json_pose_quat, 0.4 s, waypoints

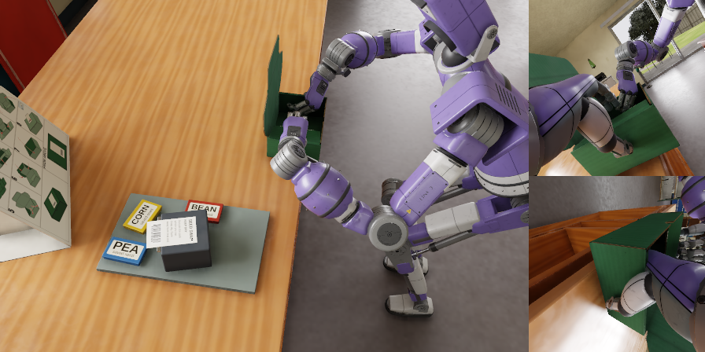R 524 -115 771, 73 -9 -68, -11 96 -25, 3, tips 18 35 125, 21 54 125, 4 51 124, -12 46 120. L 496 85 830, 0 -57 -82, -1 82 -57, 66, tips 14 -6 125, 21 -87 125, 4 -87 125, -12 -88 122. Base. Camera 467 1089 1737, 8 -68 -73, -99 -14 2
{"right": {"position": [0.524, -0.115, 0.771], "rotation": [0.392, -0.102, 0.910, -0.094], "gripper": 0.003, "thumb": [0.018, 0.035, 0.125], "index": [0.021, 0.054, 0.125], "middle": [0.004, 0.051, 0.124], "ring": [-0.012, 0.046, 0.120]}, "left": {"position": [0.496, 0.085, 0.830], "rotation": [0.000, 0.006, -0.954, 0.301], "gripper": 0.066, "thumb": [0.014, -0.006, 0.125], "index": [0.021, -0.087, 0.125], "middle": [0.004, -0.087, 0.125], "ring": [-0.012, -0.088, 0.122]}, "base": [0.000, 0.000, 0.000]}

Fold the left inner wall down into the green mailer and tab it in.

{"right": {"position": [0.524, -0.114, 0.766], "rotation": [0.394, -0.104, 0.908, -0.096], "gripper": 0.000, "thumb": [0.018, 0.071, 0.107], "index": [0.019, 0.029, 0.110], "middle": [0.004, 0.046, 0.121], "ring": [-0.012, 0.045, 0.119]}, "left": {"position": [0.500, 0.084, 0.824], "rotation": [0.003, -0.005, -0.967, 0.255], "gripper": 0.060, "thumb": [0.015, -0.006, 0.125], "index": [0.021, -0.082, 0.125], "middle": [0.004, -0.082, 0.125], "ring": [-0.012, -0.083, 0.122]}}
